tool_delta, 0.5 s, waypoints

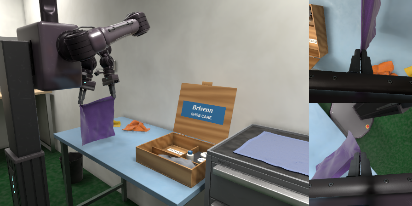R -391 236 1135, -23 96 -12, -93 -26 -25, 2. L -247 235 1295, 18 97 -18, -70 26 67, 2. Base. Camera 523, 0 21 98, 100 0 0

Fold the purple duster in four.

R500501500500500500498 L500500500500500500498 B500500500
